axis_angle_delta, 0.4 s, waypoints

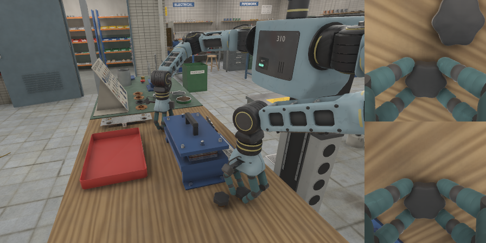R 465 -242 876, 0 0 -100, -58 -82 0, 22, tips 19 -20 130, 19 19 130, -19 18 130, -19 -19 130. L 337 241 876, 0 0 -100, 42 -91 0, 21, tips 19 19 129, 19 -18 130, -19 -18 130, -19 20 130. Base. Camera 603 631 1291, -23 -88 -41, -96 26 -3

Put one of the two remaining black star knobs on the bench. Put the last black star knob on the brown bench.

right position: 0.0 0.0 -0.1; rotation: 0.02 0.76 0.65 0.1; gripper: 4.6; thumb: -0.1 -1.2 0.1; index: 0.0 1.2 0.1; middle: 0.0 1.3 0.1; ring: 0.0 -1.2 0.1
left position: 0.0 0.0 0.0; rotation: -0.48 -0.22 0.85 0.1; gripper: 4.6; thumb: -0.1 1.2 0.2; index: 0.0 -1.3 0.0; middle: 0.0 -1.3 0.1; ring: 0.0 1.1 0.1
